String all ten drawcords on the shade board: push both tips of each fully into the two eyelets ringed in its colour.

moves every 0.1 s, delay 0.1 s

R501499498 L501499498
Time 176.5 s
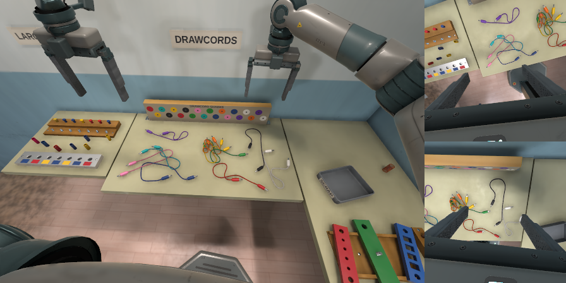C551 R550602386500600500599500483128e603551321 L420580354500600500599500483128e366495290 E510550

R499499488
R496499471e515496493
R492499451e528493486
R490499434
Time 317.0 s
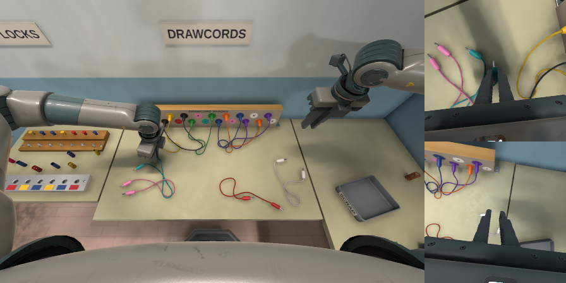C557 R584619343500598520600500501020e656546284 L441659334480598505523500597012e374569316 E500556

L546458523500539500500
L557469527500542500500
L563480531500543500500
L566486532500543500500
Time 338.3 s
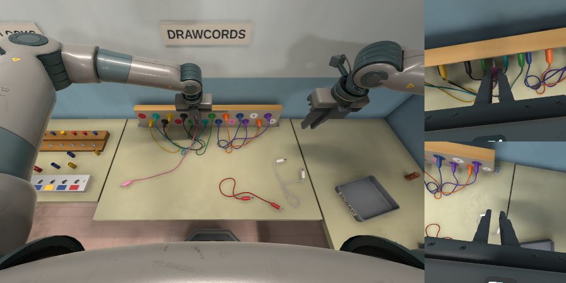C557 R583619343500598521600500501020e655546284 L484647369500598521600500501012e405556334 E500556

L500499502
L500499505
L500499509
L500499510
L499499513
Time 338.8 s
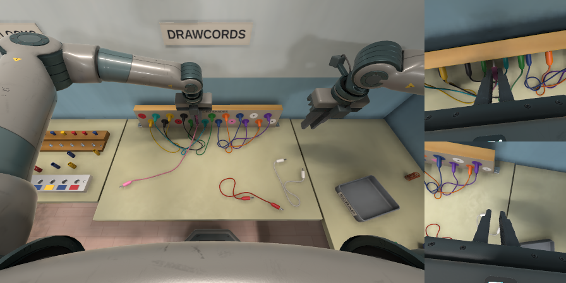C557 R583619343500598521600500501020e655546284 L484647371500598520600500500012e406556335 E500556

L499499517
L499500520
L499500521
L498500520
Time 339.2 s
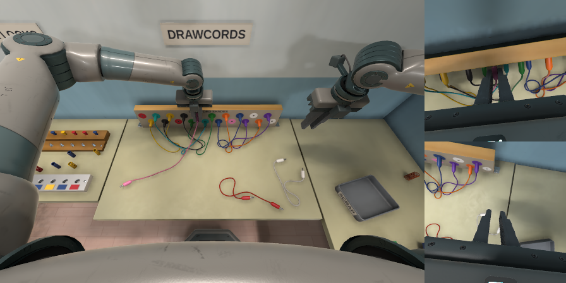C556 R583619343500598521600500501020e655547285 L484647375500598518600500500012e408556336 E500556

hold
hold
hold
hold
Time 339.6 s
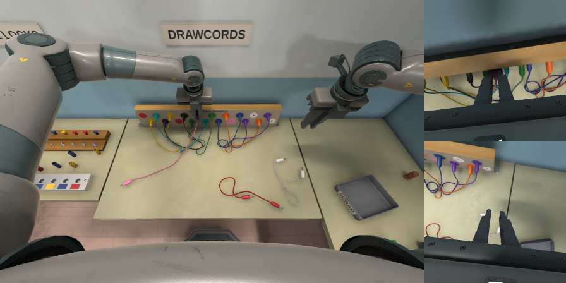C556 R583619344500598521600500501020e655547286 L484647377500599517600500500012e408557337 E500556

hold
L499500508
L499500502
L499500499
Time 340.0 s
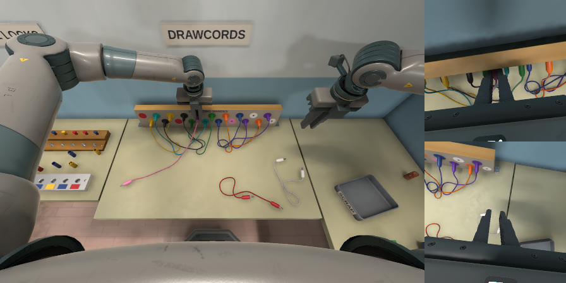C556 R583619344500598521600500501020e655547286 L484647377500599517600500501012e408557337 E500556

L499499496
L499499496
hold
hold
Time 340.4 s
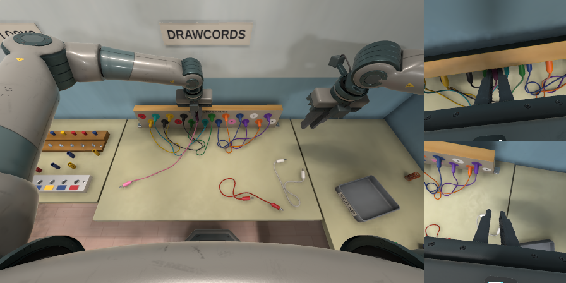C557 R583619343500598521600500501020e655546283 L484647375500598520600500501012e407556335 E500556

hold
hold
hold
L499499496500500500510
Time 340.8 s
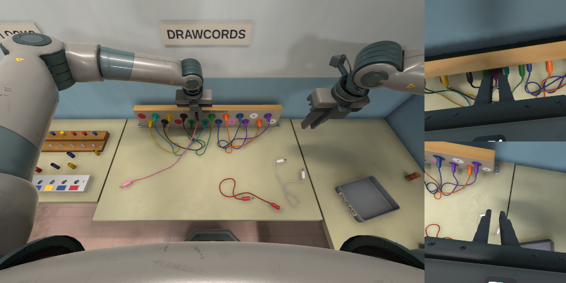C557 R583619342500598521600500501020e656546283 L484647375500598520600500501012e407556335 E500556

L499499496500500500508
hold
hold
R503499500 L499493495
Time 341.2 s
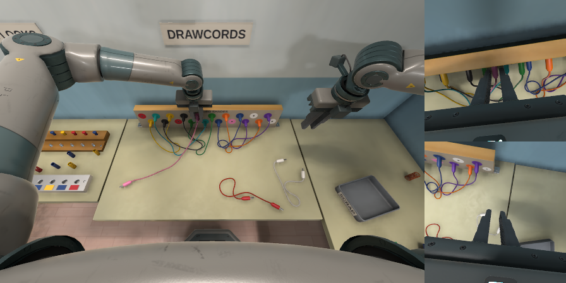C557 R583619343500598521600500501020e656546284 L484647374500598520600500501020e407556335 E500556

R510499500 L499482486
R516499499 L494476471500493500500
R517499498 L485481455500481500500
R513499498 L473491446500469500500
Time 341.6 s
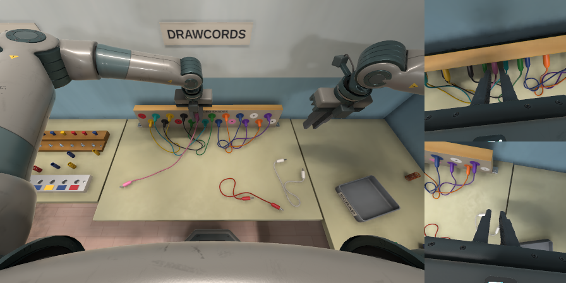C557 R587619342500598521600500501020e657547279 L484642369499598520600500504020e404553334 E500556

L460501445500460500500
L451506449500456500506
L445508452500453500500e465509484
Re499498502 L443508454500453500500
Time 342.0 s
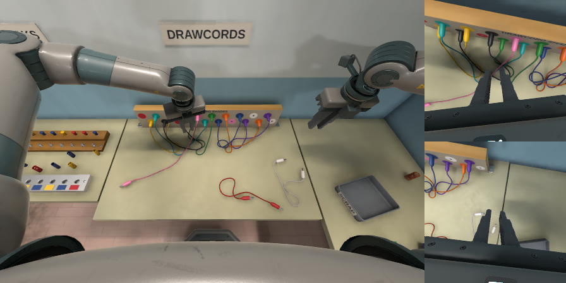C557 R590619343499598521600500501020e658547279 L471642352491598519589499546026e394555330 E500556

L443508453499453500500
R500498498 L443508453499453500500
L443508453499453500500
L443508454499453501500
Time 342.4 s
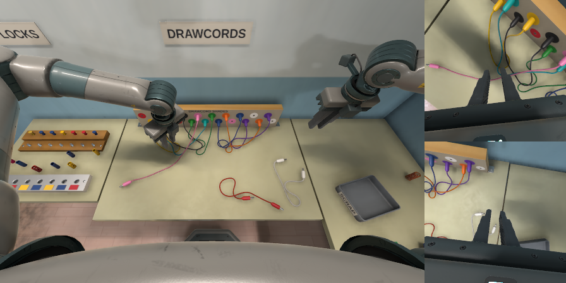C557 R590619343499598521600500501020e658546278 L453644337483598512553499585026e380558322 E500556

L443508454499453501500
L444509455499454501500e454510459
L444510455500454501500e451507453
L447514456500455500500e454508449
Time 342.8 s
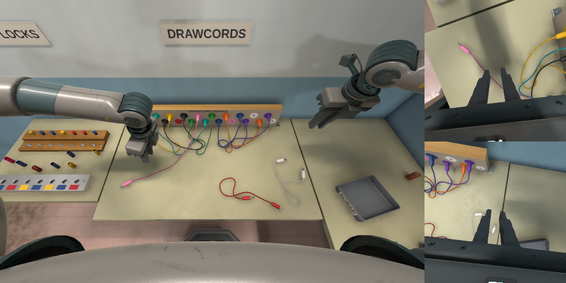C557 R590619343499598521600500501020e658546278 L435647322480598501503500600026e365562308 E500556

L450521459500456500500e459511448
L459528466500463500500e468513455
L472532477500475501500
L485527486500487501500
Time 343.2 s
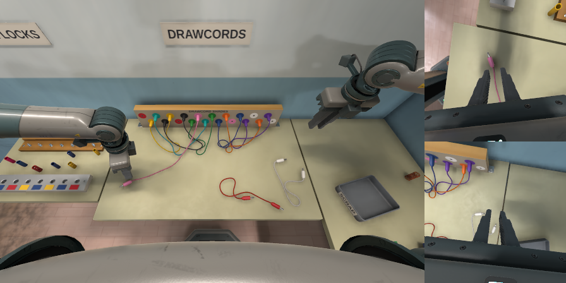C557 R590619343500598521600500501020e659546279 L420655310482598491457500590026e353566293 E500556

L494516494
L498506498500499500500
hold
L500500499
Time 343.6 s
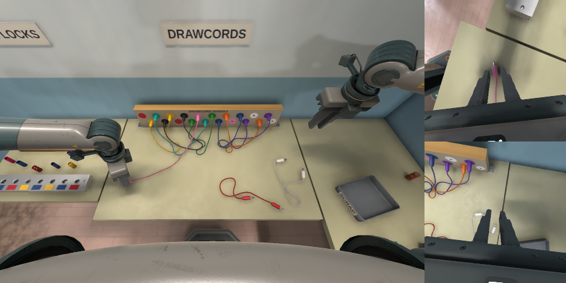C557 R590619343500598521600500501020e658546278 L417660308482598490450500587026e352568291 E500556

hold
hold
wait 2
L501499500
R500499499
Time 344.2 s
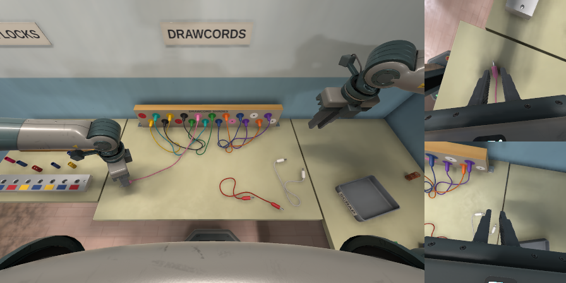C557 R590619343500598521600500501020e658546279 L417661308482598490450500587026e352568291 E500556

hold
hold
L501510498500499500500
L501518498
L501520497
